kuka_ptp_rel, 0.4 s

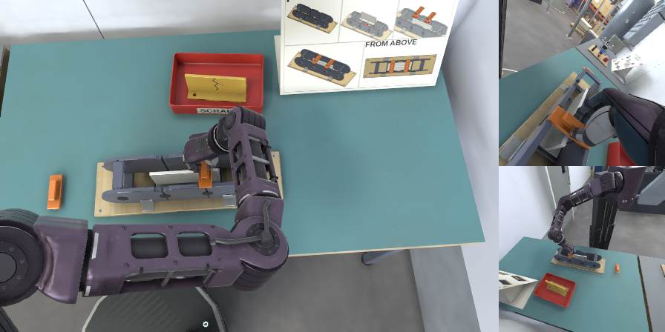R joints -59 41 48 92 103 -72 -95, 134 -462 120, 0 0 -100, 66 75 0, 11, tips 13 25 105, 20 48 106, 5 49 105, -8 36 47, -18 35 43. Torso joints 860. Base. Camera -172 -326 1006, 25 -23 -94, -68 -73 -1

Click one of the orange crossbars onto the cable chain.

PTP_REL {A1 0.32, A2 0.05, A3 -0.32, A4 -0.48, A5 -0.03, A6 0.03, A7 -0.32}
GRIP(15.5)
SET_thumb({thumb_x -2.6, thumb_y -25.6, thumb_z 8.1})
SET_index({index_x 2.6, index_y 14.5, index_z 4.4})
SET_middle({middle_x 0.4, middle_y 11.1, middle_z 3.8})
